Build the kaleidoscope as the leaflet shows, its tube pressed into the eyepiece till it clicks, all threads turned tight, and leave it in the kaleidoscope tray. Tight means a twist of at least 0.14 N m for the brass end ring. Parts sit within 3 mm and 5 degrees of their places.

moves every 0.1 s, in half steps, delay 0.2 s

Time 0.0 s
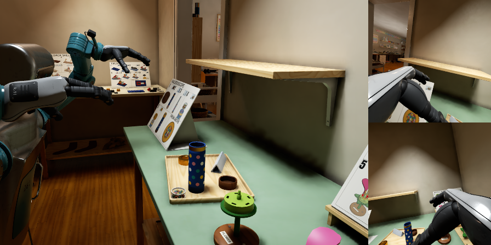C515 R451529385535547581591461484096t515488623i521606624m504606625e407581315 L457518518577556468448524418096t515512623i521394624m504394625e386538569

hold
R498494499 L498494499e510504499
R496482500e508486502 L496480500e520500493
R494466499501500498500e510472503 L494464499501500498500e523492488
R494454499e506458501 L494452499e524484484
R498450499e501452498 L498450499e523480481
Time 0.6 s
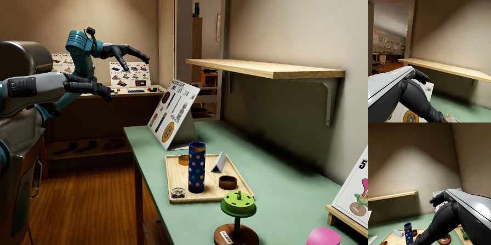C515 R451526385535547581590460484096t515488623i521606624m504606625e408580316 L457515517577555468448524418096t515512623i521394624m504394625e388538568

R500452500e498452499 L501454498e515476483
R500456500e494454499 L500456500e509474484
R500462500e494462499 L500462500e505478487
R502466501e493464500 L503466499e504478489
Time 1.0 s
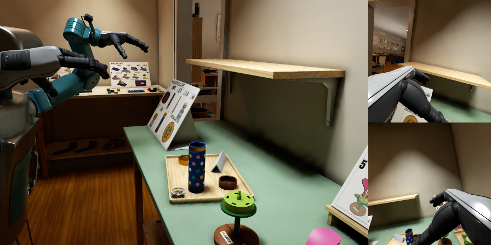C515 R450515385535546581590460484096t515488623i521606624m504606625e408570315 L456504517577555468448525418096t515512623i521394624m504394625e392534565

R502462501e495460501 L502462501e506478485
R502458501e496456500 L502458501e510478483
R503462499e497462501 L504466500e513484482
R504472500e498472503 L506476501499500502500e514492480
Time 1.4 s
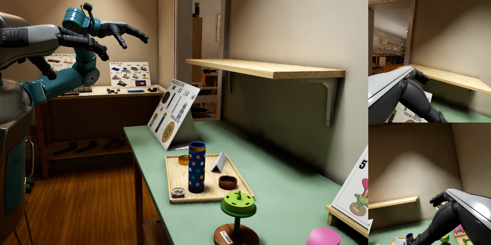C515 R450507385535546582590460484096t515488623i521606624m504606625e407561315 L456495517577555468448525418096t515512623i521394624m504394625e394529562

R506486501499500502500e500484507 L506486501e513500482
Re503496506 Le514508488
L503502499
hold
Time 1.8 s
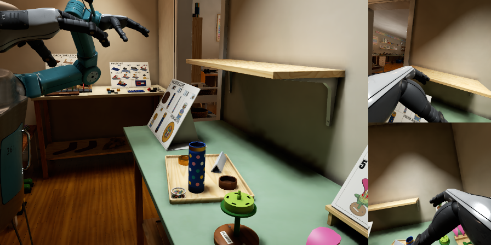C515 R451502385535547581590460484096t515488623i521606624m504606625e406555316 L457491517576556467448524418096t515512623i521394624m504394625e397527557

hold
hold
B502503500
B508510498
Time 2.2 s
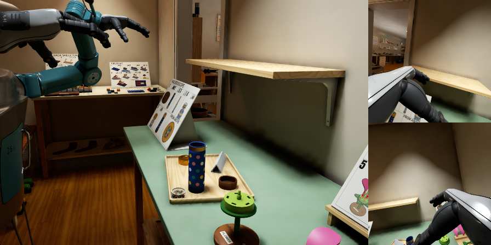C515 R451502385535547581591461484096t515488623i521606624m504606625e407555316 L457491518577556468448524418096t515512623i521394624m504394625e397528557

B517521496
B525531495
B531539494
B535544493
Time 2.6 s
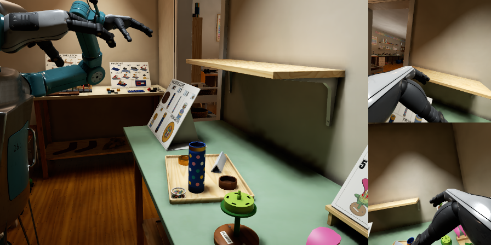C515 R454502391535547581590460483096t515488623i521606624m504606625e408555321 L461491523576556467447524418096t515512623i521394624m504394625e400528562

B537546493
B537545493
B535542493
B529536494
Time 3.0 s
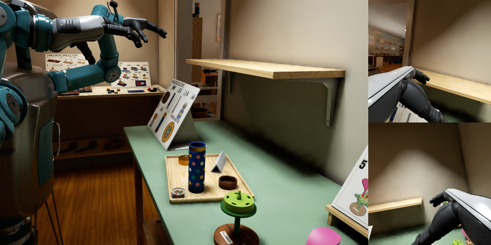C515 R463502413537547580590461482096t515488623i521606624m504606625e416555342 L473491544576556465446524419096t515512623i521394624m504394625e413528583

B522528495
B514518497
L498498496 B506508499
hold
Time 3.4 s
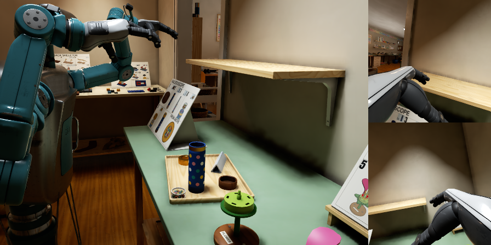C515 R471502428538547579590461480096t515488623i521606624m504606625e423555360 L483491560575556464444524420096t515512623i521394624m504394625e424528601

hold
hold
hold
hold
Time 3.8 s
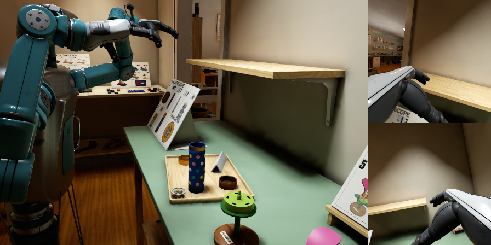C515 R471502428538547580590461480096t515488623i521606624m504606625e424555362 L483491560575555464444524421096t515512623i521394624m504394625e426528603

hold
Rt500502501i500498501m500498500 L504514481498504499500t500498501i500502501m500502500e493496505
Rt500507501i500493501m500492500 L509530461496508500500t500493501i500507501m500508500e488500512
Rt500511501i500489501m500488500 L511542446495512501500t500489501i500511501m500512500e495502504
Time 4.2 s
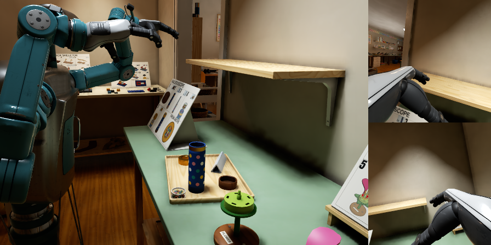C515 R471502429538547580590461480096t515488623i521605624m504606625e424555362 L484492559575555463443524421096t515511623i521395624m504394625e425528603

Rt500513500i500487500m500488500 L512548435493514500500t500487500i500512500m500512500e509514493
Rt500512500i500489500m500488500 L515556427493516500500t500495501i500502500m500501500
Rt500512500i500489500m500488500 L515560423493516500500t500480500i500512501m500506500
Rt500514500i500488500m500488500 L517564420490516501500t500498500i500501500m500501500
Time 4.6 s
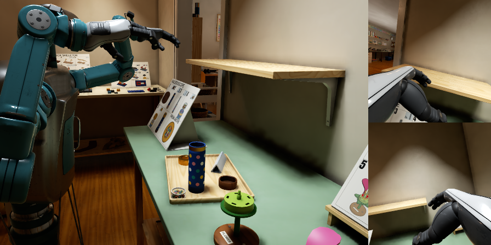C515 R471502429538547580590461480075t515502624i521591625m504593625e424555362 L486501547571554455437520425077t515499624i521408625m504407625e425529604

Rt500513500i500489500m500488500 L517564420490516501500t500486499i500509500m500506500
Rt500511500i500488500m500488500 L519564421492516502500t500507499i500497499m500501500
Rt500508500i500495500m500495500 L518564422492516502500m500501500e523542469
Rt500502500i500495500m500495500 L516564421492516502500e519542472
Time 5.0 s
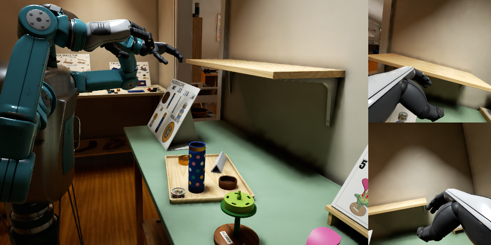C515 R471502429538547579590461480045t515517624i521577626m504577625e424555362 L490514530565551443429515432061t515488625i521414626m504410625e431538597

Rt500502500 L516564421492516502500
Rt500502499i500496499 L518566422492516502500
Rt501513498i500491498m500495499 L520568423493514500500
Rt500501500i500498500m500499500 L518568425493514500500
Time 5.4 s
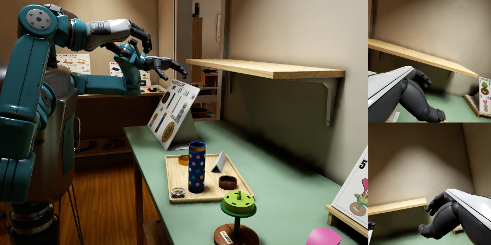C515 R471502429538547579590461480034t515522624i521570626m504571625e424555362 L493528512557548433421510440071t515496624i521410625m504410625e436547590

Rt500507499i500496499m500497499 L517568424494514503500e508544463
Rt499495501i500505501m500502500 L517570427494514503500e505540464
L517570427494512503500e503542460
Ri500504501 L519572428494512503500e501544459
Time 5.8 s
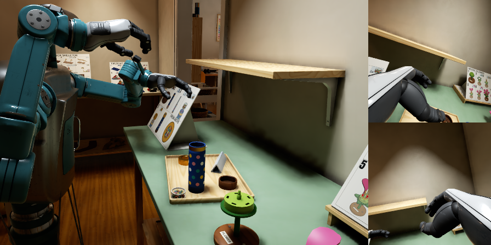C515 R471502429538547579590461480023t515529623i521566624m504568625e424555362 L497545493547546425414506449071t515496624i521410625m504410625e439560579

L518574430495512501500e499542458
L519576432495510501500e497542459
L517576436495508501500e494540455
L516576442496506502500e492538458
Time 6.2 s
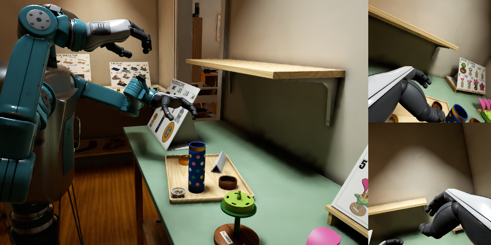C515 R471502429538547579590461480030t515524624i521570625m504570625e424555362 L501559480541543420410502456071t515496624i521410625m504410625e439567572

L515572451497504501500e492534463
L514558464
L509540477500502500500
L504520489
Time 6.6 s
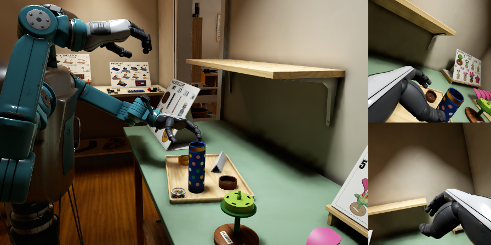C515 R471502429538547579590461480031t515524624i521570625m504570625e424555362 L504575467537542417408500460071t515496624i521410625m504410625e438576562

hold
hold
hold
L506508485
L513516470
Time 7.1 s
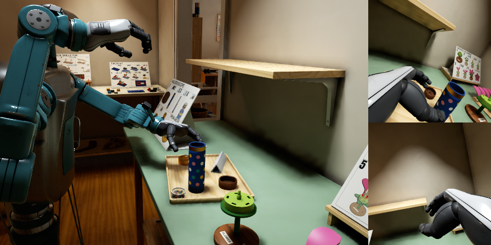C515 R471502429538547579590461480031t515524624i521570625m504570625e424555362 L505578465536542417408500461071t515496624i521410625m504410625e437577560

L516520461497500501500e504500461
L517520459e509490461
L516516461e514478464
L515512462e517474468
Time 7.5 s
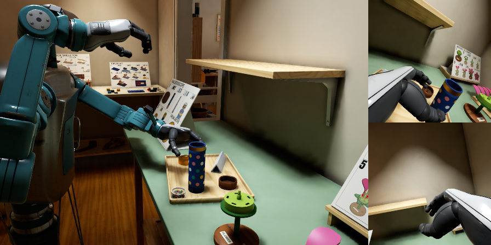C515 R471502429538547579590461480031t515524624i521570625m504570625e424555362 L508581459536541416408500461071t515496624i521410625m504410625e438577553

L513508470e513476473
L511506477e509482477
L505502487e505490487
hold
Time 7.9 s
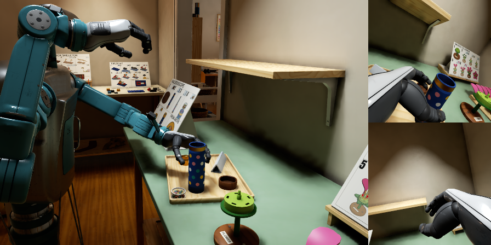C515 R471502429538547579590461480031t515524624i521570625m504570625e424555362 L511584452536541416408500461071t515496624i521410625m504410625e441572547

hold
hold
Lt500496500i500503500m500503500
Lt500494500i500506500m500505500
Lt500494500m500505500
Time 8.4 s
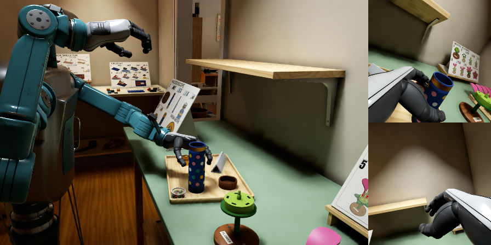C515 R471502429538547580590461480031t515524624i521570625m504570625e424555362 L511584451536541416408500460071t515496624i521410625m504410625e441572547

Lt500494500i500505500m500505500
Lt500495500i500505500m500505500
Lt500496500i500505500m500505500
Lt500496500i500505500m500505500
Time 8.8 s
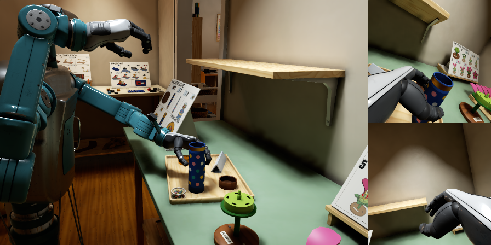C515 R471502429538547580590461480031t515524624i521570625m504570625e424555362 L511584451536541416408500460057t515489624i521417625m504417625e441572547

Lt500496500i500505500m500505500
Lt500496500i500505500m500505500
Lt500501500i500499500m500505500
Lt500496500i500502500m500501500
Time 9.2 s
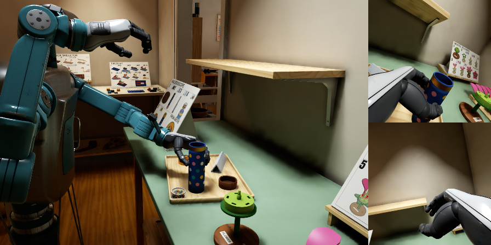C515 R471502429538547580590461480031t515524624i521570625m504570625e424555362 L511584451536541416408500460047t515485624i521423625m504423626e441572547

Lt501486498i500508499m500503499
Lt501477496i500514498m500505498
Lt501478496m500507498
Lt501477496i499516497m500509498
hold
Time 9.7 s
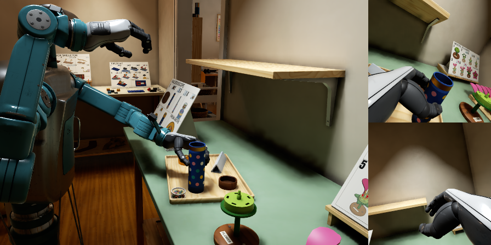C515 R471502429538547580590461480031t515524624i521570625m504570625e424555362 L511584451536541416408500460044t515483624i521424625m504424625e441572547

L500496500m500509498
L501480498t502477495e511478502
L503460499e520454505
L519448504e526432506
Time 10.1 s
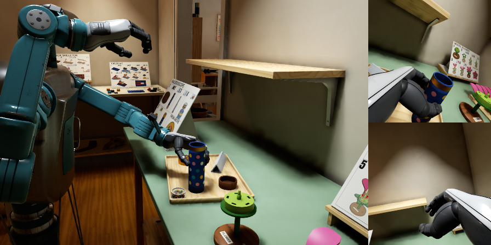C515 R471502429538547580590461480031t515524624i521570625m504570625e424555362 L511583451536541416408500460043t515483625i521425625m504425625e442570547

L538446511503500499500e523432504
L566464518e516450496
L585486522500502500500e509466484
L591498523500502500500e505472475
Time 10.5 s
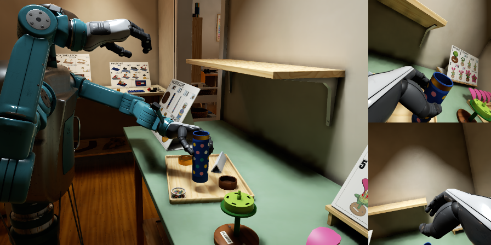C515 R471502429538547580590460480031t515524624i521570625m504570625e424555362 L515574451536541416408500460043t515483624i521425625m504425625e446560548

L582504523500502500500
L555516516
L527524509
L509520505
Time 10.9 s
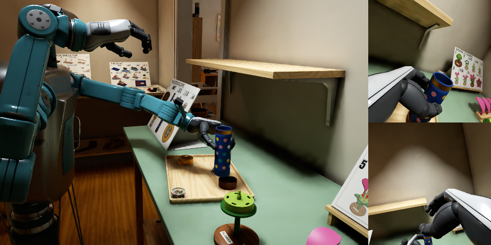C515 R471502429538547579590461480031t515524624i521570625m504570625e424555362 L533573456535542416408500462043t515483624i521425625m504425625e447553542

L502508501
hold
hold
L500506500499500502500
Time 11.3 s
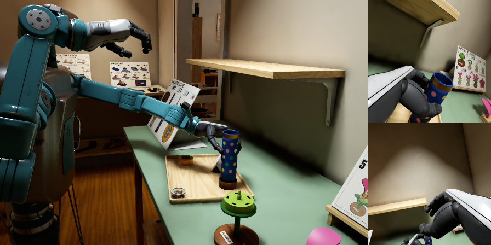C515 R471502429538547579590461480031t515524624i521570625m504570625e424555362 L537576457535542416408500462043t515483624i521425625m504425625e447554540

L498512499
L498516499501500503500
L500516500
L500518500
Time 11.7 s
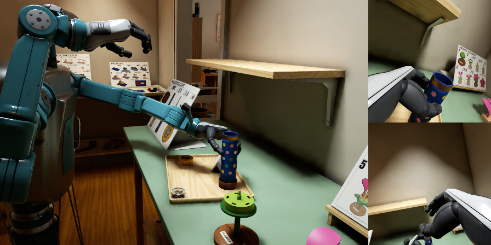C515 R471502429538547580590461480031t515524624i521570625m504570625e424555362 L537578457534542416408499462043t515483624i521425625m504425625e447555540

L500522500
L500524500
L500524500
L500528500
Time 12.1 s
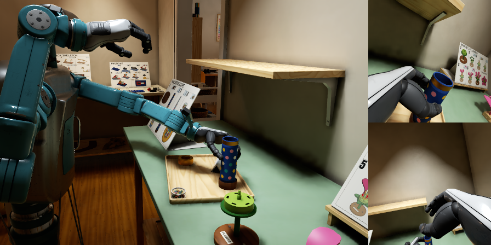C515 R471502429538547580590461480031t515524624i521570625m504570625e424555362 L537582457534542416408499462043t515483624i521425625m504425625e446557539

L500534500
L502530501t497477495
hold
L501504503
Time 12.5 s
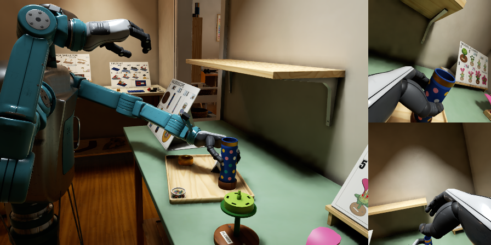C515 R471502429538547579590461480031t515524624i521570625m504570625e424555362 L537585457534541416407499462042t520482624i521426625m504425625e445560537

L502496501e504488505
L502496501t495477494i499514497e505488503
hold
hold
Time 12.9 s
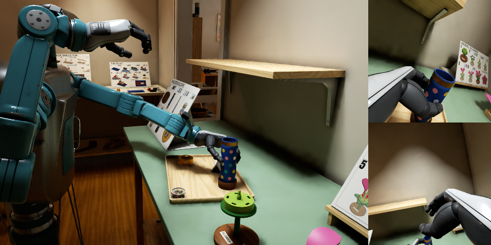C515 R471502429538547580590461480031t515524624i521570625m504570625e424555362 L537584457534542416408499462042t517482624i521426625m504425625e446558538

L500500500
hold
L500508500
L500516500
L500522500t497478495m501509498
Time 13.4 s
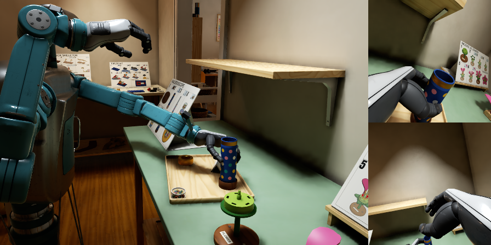C515 R471502429538547580590461480031t515524624i521570625m504570625e424555362 L536584457534542416408498462042t516482624i521426625m504424625e446558538

L502526501
L502526501
L502522501t499478495
L499508502
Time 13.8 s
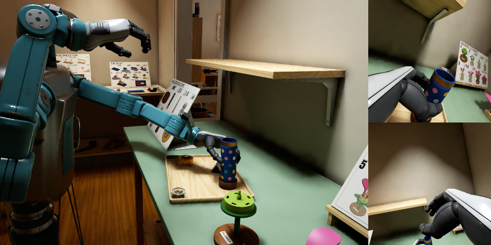C515 R471502429538547579590460480031t515524624i521570625m504570625e424555362 L537586457534541416407499462042t518482624i522425625m505424625e445559537

L500496500
L500494500
hold
hold
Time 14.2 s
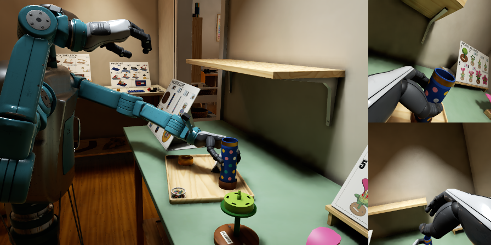C515 R471502429538547580590461480031t515524624i521570625m504570625e424555362 L537585457534542416408499462042t518482624i522425625m505424625e445559538

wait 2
Lt501478495m500509498
hold
L501498498
hold
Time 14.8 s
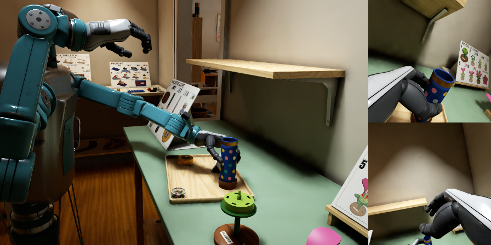C515 R471502429538547580590461480031t515524624i521570625m504570625e424555362 L537585457534542416408499462042t517482624i521425625m504424625e445559538

hold
hold
hold
L500478500
L495454501
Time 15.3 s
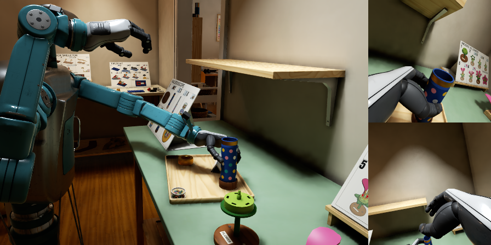C515 R471502429538547580590461480031t515524624i521570625m504570625e424555362 L537585457534542416408499462042t517482624i521425625m504424625e445558538

L473446510500494500500t502478495e510478543
L450454522502486501500
L422472533503480502500
L402490540503476502500e494526566
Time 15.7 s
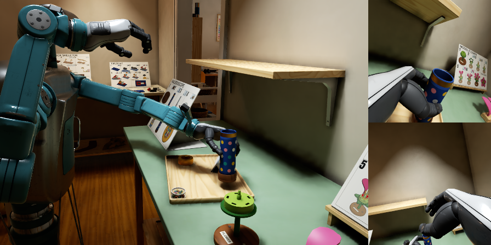C515 R471502429538547580590461480031t515524624i521570625m504570625e424555362 L534577458536542417408499460042t517482624i521425625m504424625e447555542

L395500545502474501500e489528554
L395504545502472501500e489526538
L400514541503474502500e490526522
L413526534503478502500e483544509
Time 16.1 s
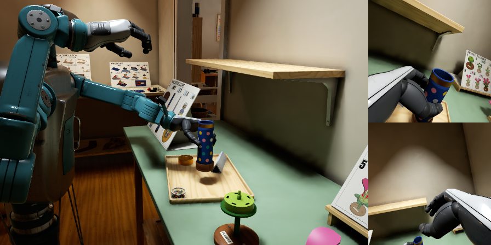C515 R471502429538547580590461480031t515524624i521570625m504570625e424555362 L516573466549544425417499445042t518482624i521425625m504424625e446559556

L446542521503486502500e477556500
L476552509502494501500
L495546501
L497532501
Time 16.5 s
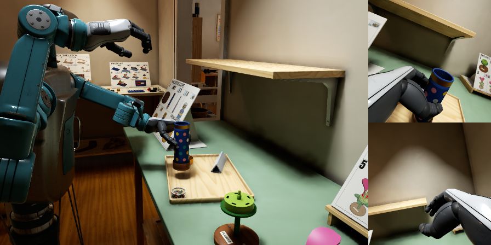C515 R471502429538547580590460480031t515524624i521570625m504570625e424555362 L498580474560546435426500432042t518482624i521425625m504424625e441570559

L497516501
L500506500
hold
hold
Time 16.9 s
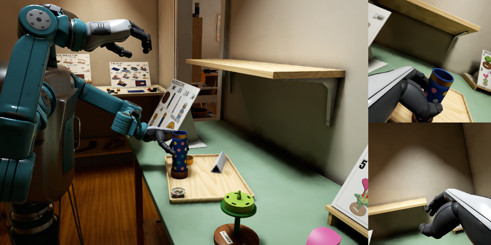C515 R471502429538547580590461480031t515524624i521570625m504570625e424555362 L498585474560546435427500432042t518482624i521425625m504424625e440572559

hold
R501500503502498501500
R498500508503494502500
R494500518507490504500
R491498527509484508500
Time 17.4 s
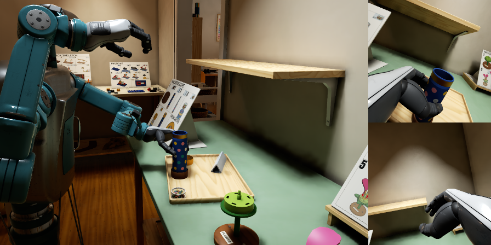C515 R471502429538547580590461480031t515524624i521570625m504570625e424555362 L498585474560546435427500432042t518482624i521425625m504424625e440572559

R486498536513476510500
R480496542518472513500
R475490546522468518500
R470486547526462522500
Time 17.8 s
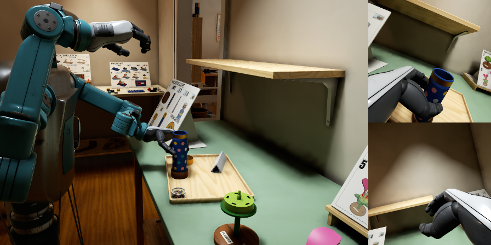C515 R469502435526543587594467489031t515524624i521570625m504570625e424555362 L498585474560546435427500432042t518482624i521425625m504424625e440572559

R465480547533458526500
R462472545537456531500e517504507
R463462539540454538500
R466454531545454545500
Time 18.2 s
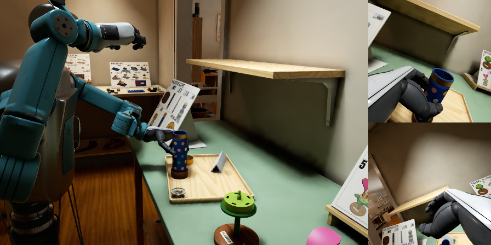C515 R461498445495526596598482510031t515524624i521570625m504570625e425554362 L498585474560546435427500432042t518482624i521425625m504425625e440572559

R474444520550454553500
R487436506553454559500e515502506
R506430494557454566500e513500505
R531430483559458574500e514498508
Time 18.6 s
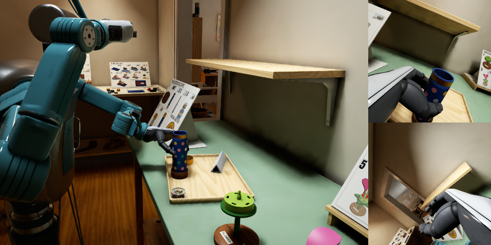C515 R452485452457480588589508545031t515524624i521570625m504570625e430554364 L498585474560546435427500432042t518482624i521425625m504425625e440573559

R557436473558462583500e514500508
R586448467557464589500e515500506
R614468467556466598500e515498506
R639496468555472604500e514498508
